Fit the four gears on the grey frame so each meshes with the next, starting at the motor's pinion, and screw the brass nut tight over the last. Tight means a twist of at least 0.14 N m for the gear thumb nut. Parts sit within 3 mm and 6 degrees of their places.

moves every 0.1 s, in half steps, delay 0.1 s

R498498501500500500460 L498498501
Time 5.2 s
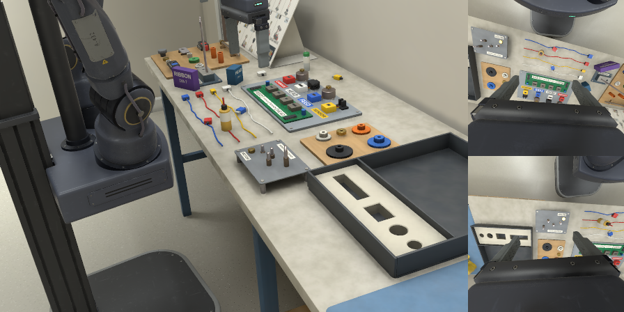C528 R497581504500600500454500589110e423523478 L479570587500600500454500589110e407519616

R506506510500500500460
R517518523500500500460
R534532539500498500500
R550544551500494500460
R556550558500490498460
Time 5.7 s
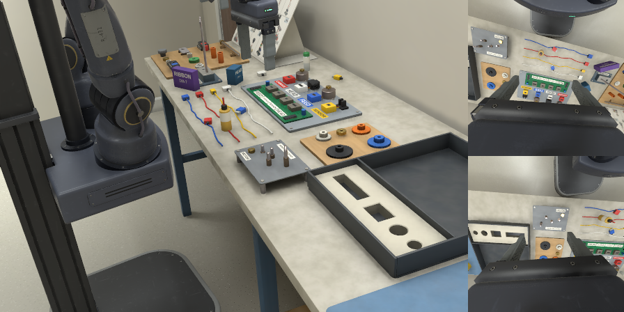C528 R503586510499600500453500588079e428522482 L479569587500600500454500589110e407519616

R558552561500488498464
R561556564500484498500
R563556564500484498500
R561554564500484498500
R561556564500482498500
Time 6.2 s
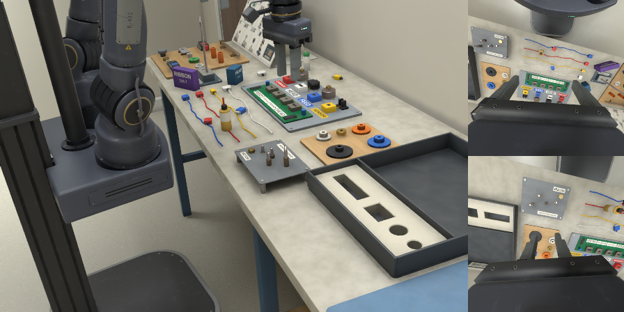C528 R520602527500600500442500582036e448519498 L479569587500600500454500589110e407519616

R558560561500482498500
R554564558500482498500
R549572553500482498500
R541580543500484498500
R531588534502486499500
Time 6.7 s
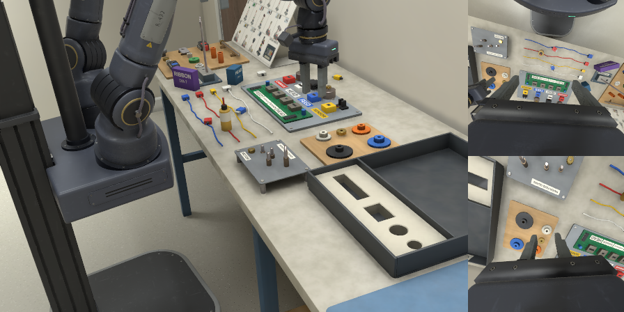C528 R536621542500600499429500571036e469525515 L479569587500600500454500589110e407519616

R521590523500488500500
R513578515500492498500
R506560508500496498500
R500532500
R498512500
